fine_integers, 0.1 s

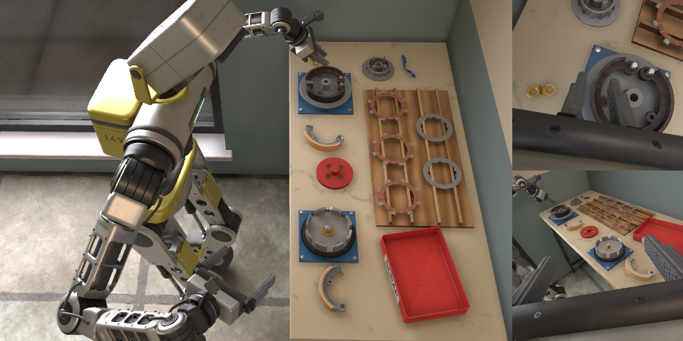R 305 -312 311, 37 89 -28, 93 -36 7, 110. L 316 519 96, 60 22 -77, 35 -94 0, 27. Base. Camera 483 -820 1435, -16 54 -82, 97 25 -2
30453,-31165,31142,-17068,-12296,-13452,11000,31609,51853,9562,-28065,-4999,-10046,2660,0,0,0

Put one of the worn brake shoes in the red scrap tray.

30451,-31168,31143,-17068,-12296,-13453,11000,31587,51899,9263,-28069,-5006,-10041,2660,0,-1,-4
